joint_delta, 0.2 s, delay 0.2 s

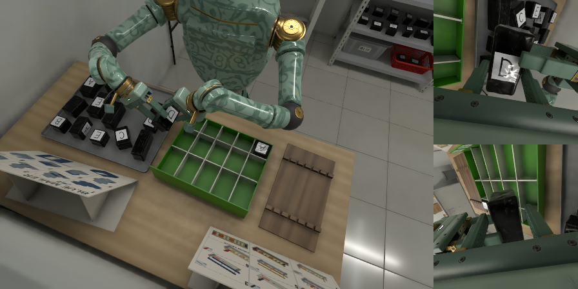R joints 81 34 -50 96 -110 97 26, 546 -70 201, 0 71 -70, -1 -70 -71, 62. L joints 84 22 -56 99 -116 92 42, 515 -34 203, 0 -70 -72, 0 -72 70, 56. Torso joints 226. Base. Camera 937 265 880, -47 -15 -87, -37 93 4

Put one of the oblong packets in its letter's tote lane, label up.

R560533466480499566444500 L561513411422483566405497
